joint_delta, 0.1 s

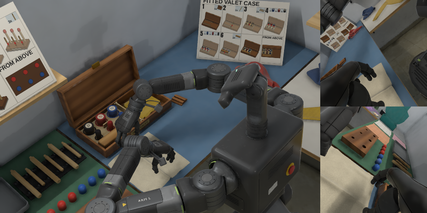R joints 88 8 -83 66 103 -60 -38, 530 106 77, 0 2 -100, 0 100 2, 58, tips 15 10 124, 23 83 126, 6 83 125, -10 40 66, -22 39 60. L joints 87 58 -87 127 99 -55 -27, 344 113 78, 1 -1 -100, 0 100 -1, 58, tips 15 -10 124, 24 -83 125, 6 -83 125, -10 -40 66, -22 -39 59. Torso joints 230. Base. Camera -484 926 1496, 51 -51 -69, -73 -68 -5

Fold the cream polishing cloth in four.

R499500500499500500499501t500500500i500500500m500500501r500500500l500500500 L498499499500498501500499t500500500i500500500m500500500r500500500l501500499 B500500500
